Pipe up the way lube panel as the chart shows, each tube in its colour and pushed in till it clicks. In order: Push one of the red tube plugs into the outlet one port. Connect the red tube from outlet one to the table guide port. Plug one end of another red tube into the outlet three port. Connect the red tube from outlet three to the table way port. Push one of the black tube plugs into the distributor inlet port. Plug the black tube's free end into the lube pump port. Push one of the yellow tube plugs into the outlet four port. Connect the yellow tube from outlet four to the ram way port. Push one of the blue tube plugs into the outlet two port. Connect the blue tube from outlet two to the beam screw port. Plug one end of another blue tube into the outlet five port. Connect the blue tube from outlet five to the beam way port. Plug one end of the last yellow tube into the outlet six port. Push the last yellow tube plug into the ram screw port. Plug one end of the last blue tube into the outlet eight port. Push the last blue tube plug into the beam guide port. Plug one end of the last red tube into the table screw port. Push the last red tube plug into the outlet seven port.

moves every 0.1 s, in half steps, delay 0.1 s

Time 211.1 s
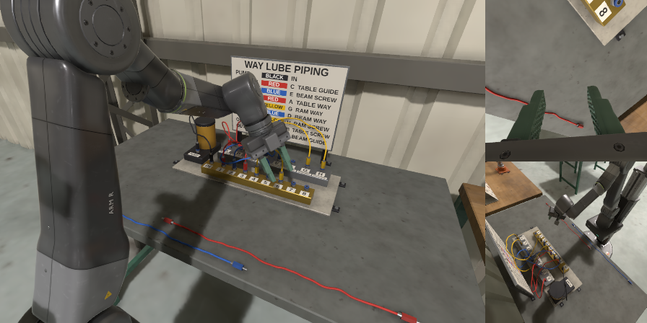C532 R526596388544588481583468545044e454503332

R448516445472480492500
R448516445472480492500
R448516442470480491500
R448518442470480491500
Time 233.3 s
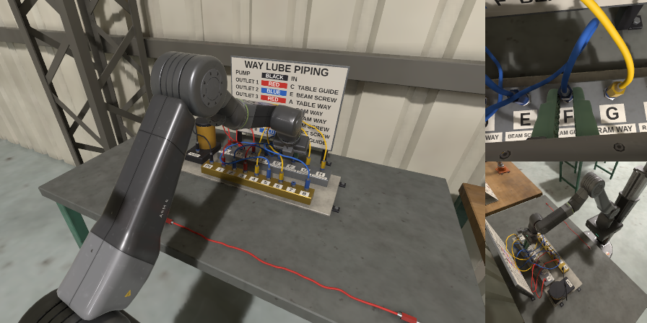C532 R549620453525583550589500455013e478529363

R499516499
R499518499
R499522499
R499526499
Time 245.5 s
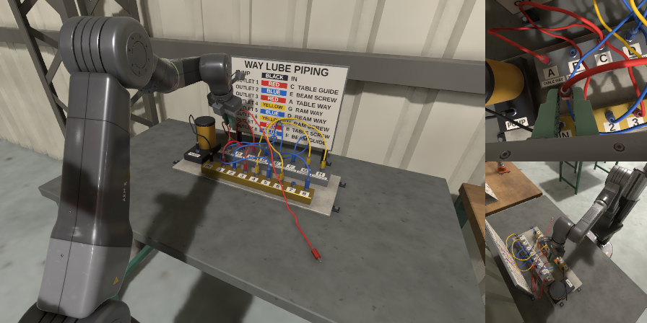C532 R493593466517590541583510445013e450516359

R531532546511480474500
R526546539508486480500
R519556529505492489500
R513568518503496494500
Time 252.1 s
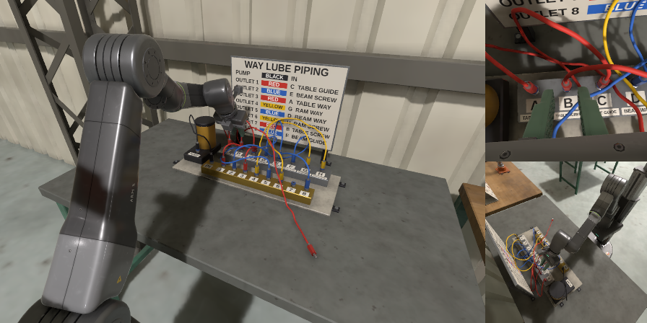C532 R498603473525583549589500455024e451521366

R498404479
R499412463
R503440439
R504468424
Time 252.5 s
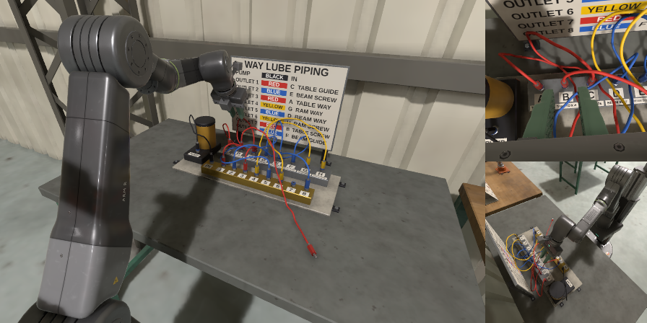C532 R498583465525583549589500455024e449512353

R504486426
R501496443
R501500467
hold
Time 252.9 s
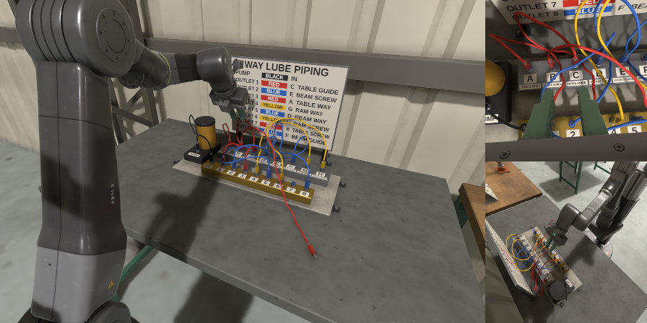C532 R499582453525583549590500455024e448507344

hold
R503498494497500500520
R513498471492498500500
R526498450484496502500
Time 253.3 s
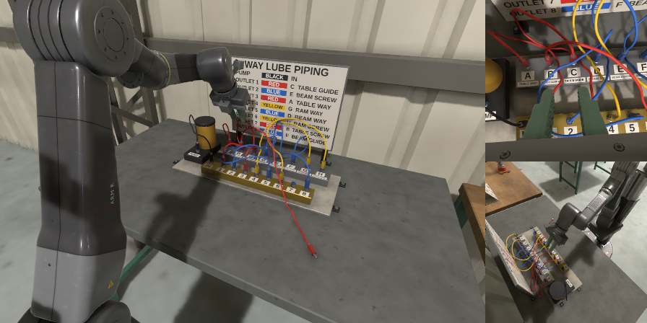C532 R500582451525585547590498456024e449506342

R534498435476492505500
R536502430468488505500
R538506428463488504500
R536506427463488504500
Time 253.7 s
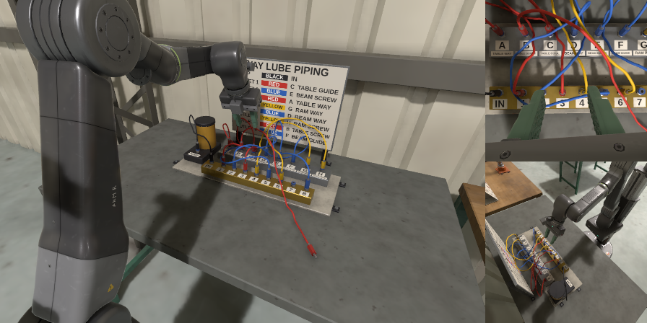C532 R508582436519594529593492464044e452506341

R536510427463488504500
R536512427462488505500
R536514430462488505500
R536518430463488504500
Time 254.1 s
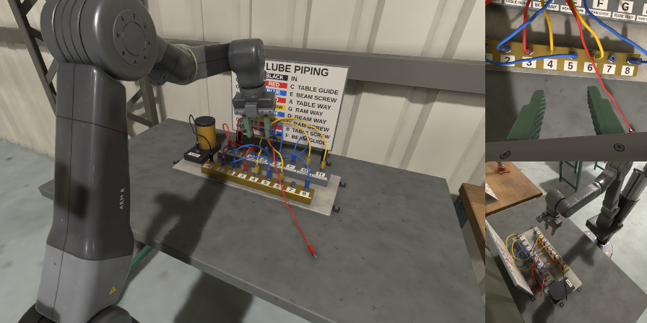C532 R515584423514599507596488474044e456508342

R536520430463488504500
R535522431462488505500
R536526433463488504500
R535528431463488504500
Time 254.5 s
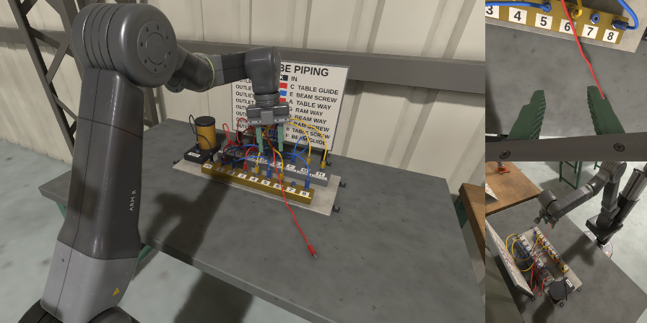C532 R523589408511598481598486487044e461511346

R534528433463488504500
R534530433463488504500
R534530433463488504500
R534528433463488504500
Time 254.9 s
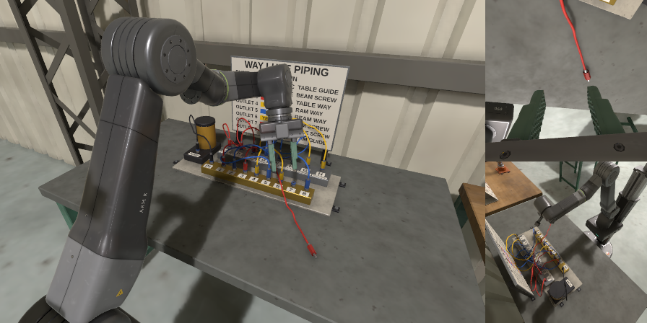C532 R531597392511588454599488501044e469516352

R534530433463488504500
R534534435463488504500
R531538438463488504500
R530542440463488504500
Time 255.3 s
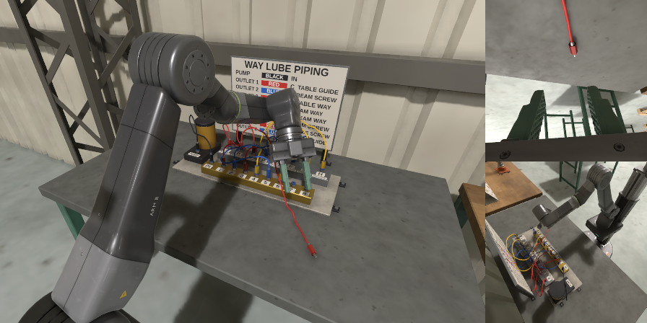C532 R538603379513575435599493511044e473520355

R525548444466488504500
R523554453470490502500
R517550464480492500500
R511540477490496502500
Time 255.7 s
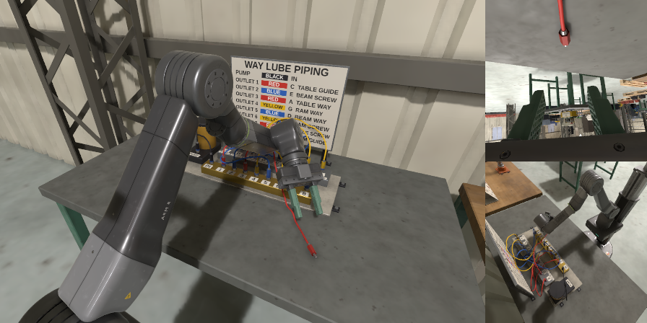C532 R544616368518557420598500521044e482529362

R503520489
hold
hold
R499498499
hold
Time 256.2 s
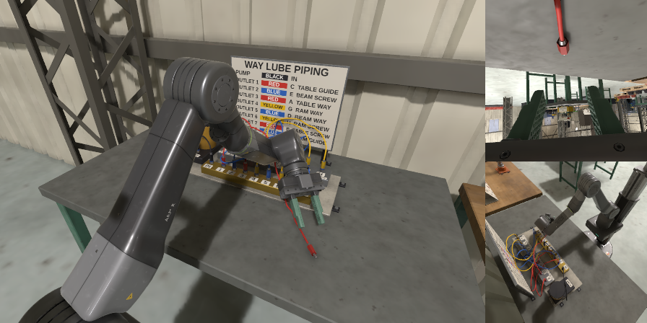C532 R545618366518556419598500521044e483530362

hold
R499500499
R497500500
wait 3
R501520484500500500480
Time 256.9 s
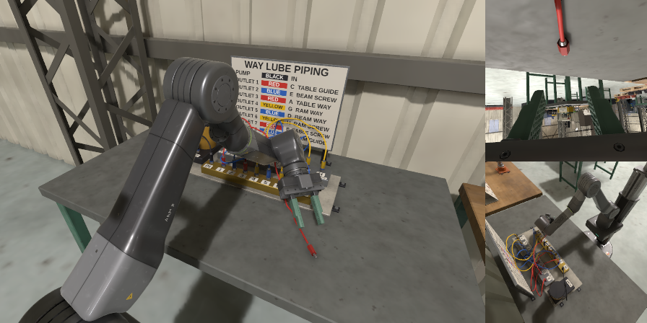C532 R545619366518556419598500521044e483531362

R505542472
R506554470501498499500
R504556476
R502548486
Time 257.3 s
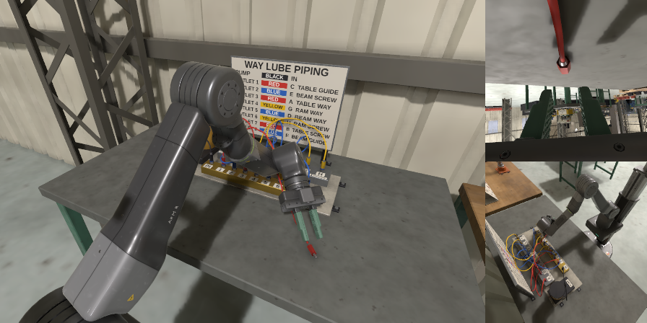C532 R546628361518556419598500522024e485533363

R500534494
R499516499
hold
hold
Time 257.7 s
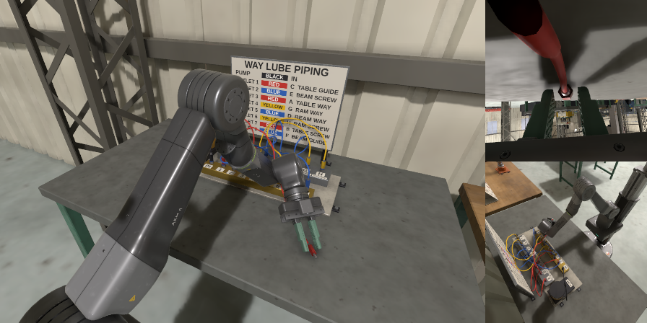C532 R546634360519556419597500522024e488536365

R499498499500500500476
hold
hold
hold
hold
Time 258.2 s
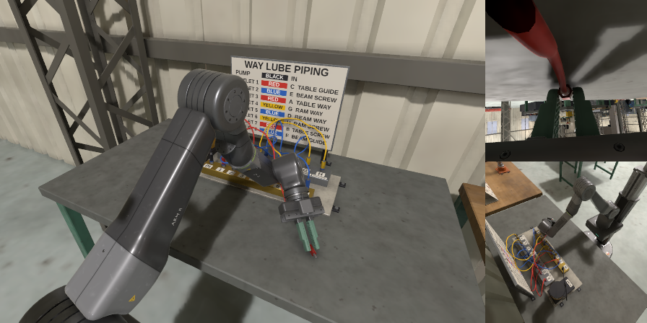C532 R546634360519556419597500522013e488536365

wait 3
R499478504
R499456510
R496444513507504498500
R496444513516506498500
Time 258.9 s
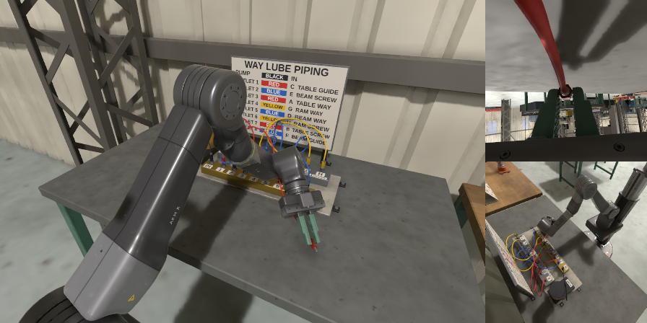C532 R546627362518558420598499521013e485532362

R499442513525508497500
R500444514532512495500
R498444517535514495500
R498446520535512498500
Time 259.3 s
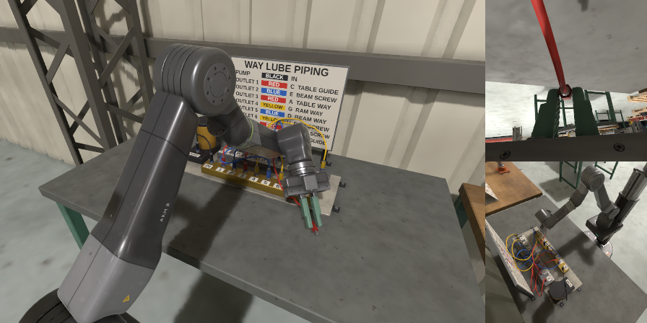C532 R546615366514573434599492512013e480522353

R496448524535512498500
R497452530535512495500
R497456533535512495500
R498458537537512496500
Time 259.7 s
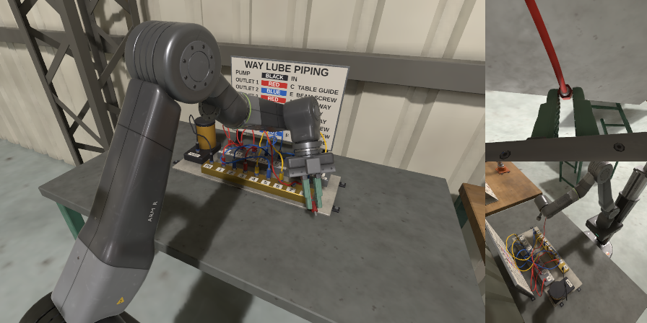C532 R545605371512587451599488502013e476516346

R497462541537512496500
R497466544534512496500
R494472547534512496500
R494476550537512496500
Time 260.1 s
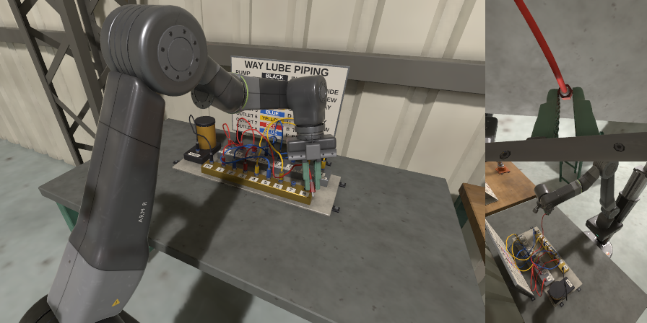C532 R545598380511596475598486490013e472511340

R496480551537512496500
R496482551535512495500
R496488551535512495500
R494488552537512496500
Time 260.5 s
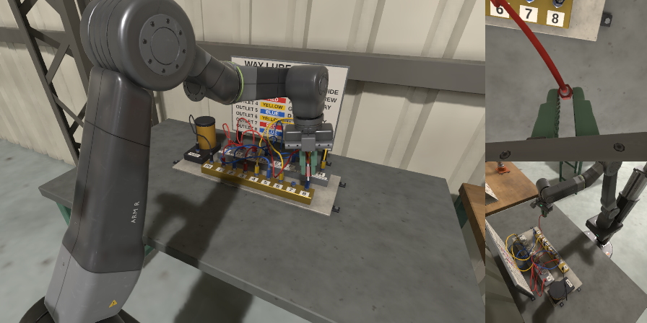C532 R544594393514599503596487475013e469508335

R496492554537512496500
R496496554537512496500
R496502554537512496500
R496510551535512495500
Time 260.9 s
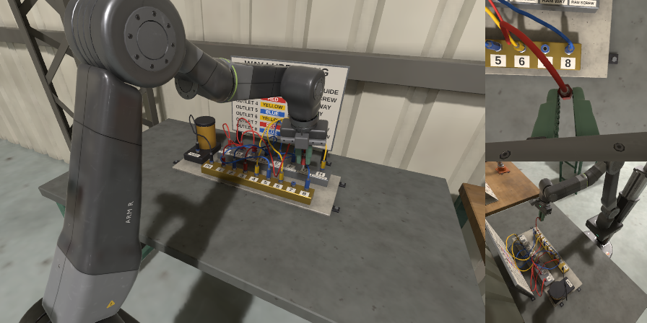C532 R544593404517595525593492465013e467507333

R496520548535512495500
R495530543531512496500
R495540534524508498500
R496550527516504498500
